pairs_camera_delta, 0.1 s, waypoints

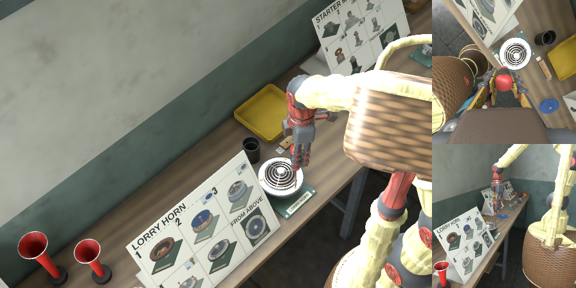R 229 34 1553, 7 57 82, -18 -80 58, 30. Base. Camera 1552, -7 -57 -82

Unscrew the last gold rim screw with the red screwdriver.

position x=+1 y=+0 z=+0 rotation rx=-2.5 ry=-21.8 rz=-31.7 grip=-30 | base forward=+0 left=+0 turn_left=+0.0
